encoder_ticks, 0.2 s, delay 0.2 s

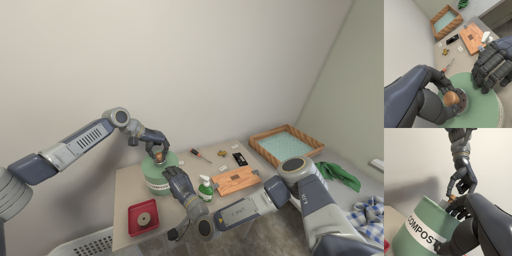R joints 24 70 -132 98 -49 -69 128, 512 31 116, 72 38 -59, 52 28 81, 62, tips 15 8 125, 21 86 126, 4 86 125, -12 86 122, -27 88 109. L joints 27 85 -82 62 105 -65 -39, 599 66 191, -1 0 -100, -35 94 0, 25, tips 16 -26 124, 24 -65 125, 6 -67 125, -10 -42 56, -22 -42 51. Torso joints 505. Base. Camera 119 -12 660, 81 -11 -58, -14 -99 0
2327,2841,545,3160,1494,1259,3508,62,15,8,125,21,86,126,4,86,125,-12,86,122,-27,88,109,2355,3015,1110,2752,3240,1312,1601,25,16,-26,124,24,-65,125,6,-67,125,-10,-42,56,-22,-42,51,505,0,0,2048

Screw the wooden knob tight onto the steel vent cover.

2323,2832,539,3146,1502,1273,3515,47,15,8,125,21,78,126,5,69,123,-12,86,122,-27,87,109,2396,3075,1001,2925,3009,1460,2164,31,16,-23,124,24,-68,125,6,-70,125,-9,-41,56,-21,-42,51,509,0,0,2048
